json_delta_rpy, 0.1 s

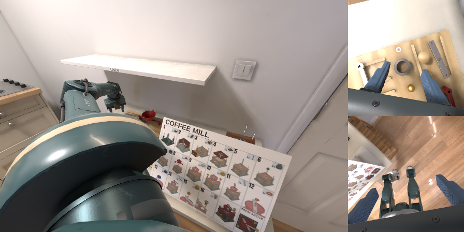R 391 -143 418, 0 0 -100, 0 -100 0, 110. L 145 880 106, -2 39 -92, 100 4 0, 59. Base. Head 57 34. Camera 77 74 558, 45 69 -56, 84 -54 0

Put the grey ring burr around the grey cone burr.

{"left": {"position": {"x": -0.2, "y": 0.3, "z": -4.5}}}
